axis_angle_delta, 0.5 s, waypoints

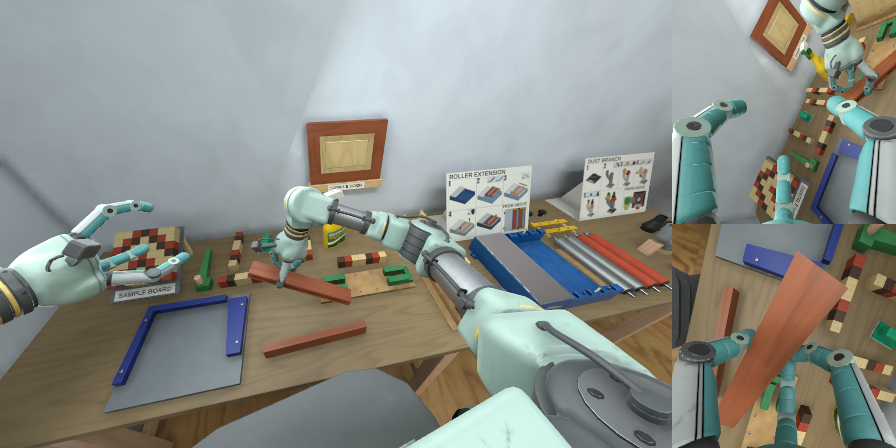R 534 -32 191, 5 34 -94, 93 -36 -8, 30, tips 0 -42 146, 8 11 142, -8 11 142. L 487 169 432, 71 -62 -32, -70 -63 -34, 98, tips 0 62 147, 47 -28 147, -47 -28 147. Base. Head -21 40. Camera 106 -29 708, 71 -27 -64, -36 -93 0

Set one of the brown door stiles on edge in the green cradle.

right position: 3.3 2.5 6.2; rotation: 0.92 -0.07 -0.39 24.5; gripper: 1.5; thumb: 0.0 3.4 -1.3; index: 0.3 -2.2 -0.5; middle: -0.2 -2.3 -0.6
left position: 0.1 1.4 -8.6; rotation: -0.90 -0.34 0.27 25.4; gripper: 5.9; thumb: 0.0 -1.6 0.0; index: -2.0 1.1 0.0; middle: 2.0 1.1 0.0
base: 0.0 0.0 0.0
